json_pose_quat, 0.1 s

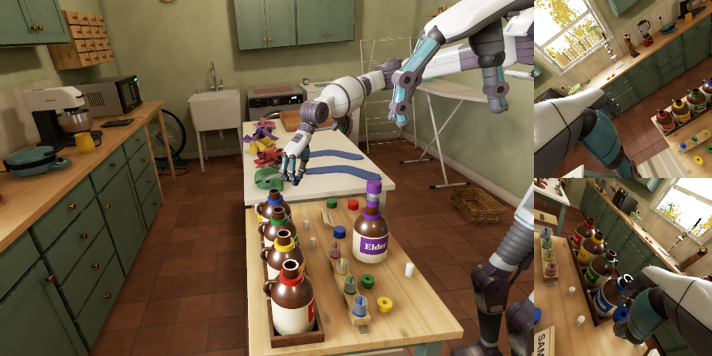R 797 -241 171, 8 1 -100, 76 65 6, 28, tips 21 32 153, 34 80 155, 9 80 154. L 650 377 550, 0 0 -100, -100 0 0, 119, tips 22 14 152, 30 -130 154, 6 -130 154. Camera 925 804 664, -2 -91 -42, -100 6 -8
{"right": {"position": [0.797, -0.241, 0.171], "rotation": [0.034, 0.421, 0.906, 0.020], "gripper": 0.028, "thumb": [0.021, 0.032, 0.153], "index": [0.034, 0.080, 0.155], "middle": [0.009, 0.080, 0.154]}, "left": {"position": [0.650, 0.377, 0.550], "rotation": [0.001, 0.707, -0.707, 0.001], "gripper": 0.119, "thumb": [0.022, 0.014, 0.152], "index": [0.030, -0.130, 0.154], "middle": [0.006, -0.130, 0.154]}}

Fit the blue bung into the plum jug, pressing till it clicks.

{"right": {"position": [0.831, -0.206, 0.205], "rotation": [0.046, 0.420, 0.906, 0.026], "gripper": 0.013, "thumb": [0.023, 0.055, 0.147], "index": [0.032, 0.067, 0.151], "middle": [0.009, 0.070, 0.150]}, "left": {"position": [0.651, 0.378, 0.550], "rotation": [0.001, 0.707, -0.707, 0.002]}}
